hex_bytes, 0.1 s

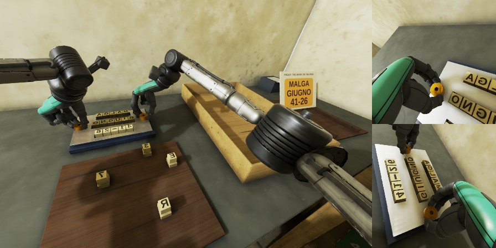R -129 287 446, -6 99 -13, -94 -1 34, 23, tips 15 27 124, 24 65 125, 6 64 125, -10 40 63, -21 39 57. L -308 284 363, 3 99 14, 97 0 -25, 22, tips 15 -28 124, 24 -64 126, 6 -65 125, -10 -40 61, -21 -40 55. Base. Head -13 14. Camera 329, 5 58 82, 100 -8 0

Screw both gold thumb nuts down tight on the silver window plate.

8008008007BF7FB9C2ECB80181E7F27FF7F27F48047E67ED8017FB7EF7FF80E7F18087F58017C48019A6EDB8008008008008008008008008008018007F37F88037EF800800800800800
